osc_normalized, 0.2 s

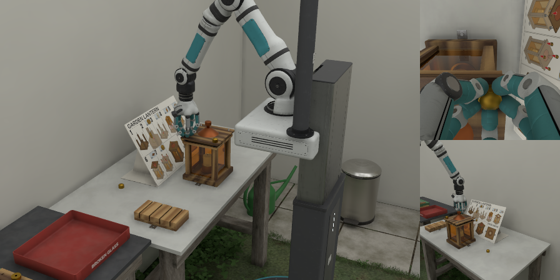R 506 -59 223, 0 0 -100, 60 -80 0, 18, tips 0 -17 147, 17 -6 146, 10 14 147, -10 14 146, -17 -5 147. Base. Camera -486 1676 1073, 41 -81 -41, -89 -45 -1

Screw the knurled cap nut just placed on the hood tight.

[-0.001, 0.001, 0.000, -0.002, 0.006, -0.646, 0.96, 0.000, 0.000, 0.000, 0.000, 0.000, 0.000, 0.000, 0.000, 0.000, 0.000, 0.000, 0.000, 0.000, 0.000, 0.000, 0.000, 0.000, 0.000]
